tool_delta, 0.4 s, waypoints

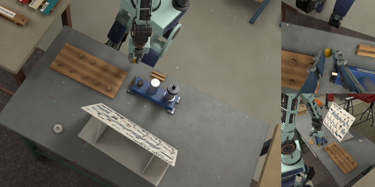R 146 1413 806, -1 100 6, 100 1 2, 20. Base. Camera 1495, 11 91 40, 99 -12 0

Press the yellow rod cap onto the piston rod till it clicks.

R433565382500501498492
